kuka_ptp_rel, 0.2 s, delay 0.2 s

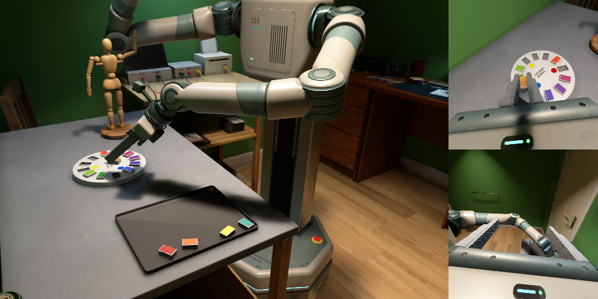R joints 69 49 -11 137 -72 67 25, 411 -117 530, 28 93 -22, 95 -31 -10, 128. L joints 75 22 -89 91 -119 40 21, 723 -97 78, 41 -61 -67, -83 -56 0, 19. Torso joints 695. Base. Camera 1177 674 495, -70 -58 -42, -64 77 1

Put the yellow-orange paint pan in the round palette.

R: PTP_REL {A1 0.10, A2 -0.05, A3 -0.10, A4 0.02, A5 -0.08, A6 0.01, A7 0.10}
L: PTP_REL {A1 -0.75, A2 -5.11, A3 0.14, A4 -5.44, A5 -1.95, A6 -0.20, A7 1.81}
L: GRIP(12.8)
